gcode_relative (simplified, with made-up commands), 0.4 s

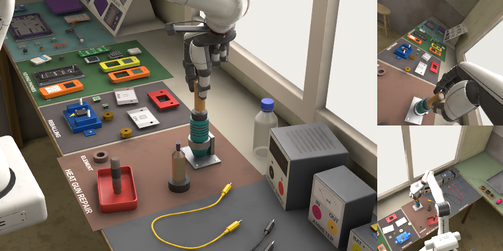R 585 -90 198, 1 0 -100, 26 97 0, 17, tips 21 46 176, 34 84 178, 9 84 177, -14 60 80, -31 59 72. Camera -26 -1165 844, 41 75 -52, 88 -48 -1

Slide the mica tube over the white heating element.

G91 G1 X0.1 Y0.3 Z-6.2 A0.0 B0.0 C0.0 S2.7
